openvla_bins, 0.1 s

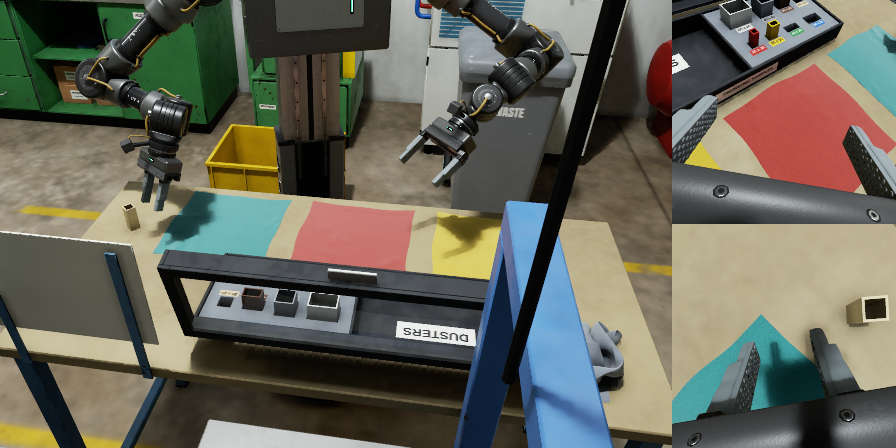R -444 -54 1368, -28 92 29, -74 -40 54, 45. L 192 -125 1283, -70 71 0, -52 -51 68, 110. Base. Camera 884, 0 -80 -60

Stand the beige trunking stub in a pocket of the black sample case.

114 124 134 128 132 132 104 128 128 128 128 128 128 255 128 128 128
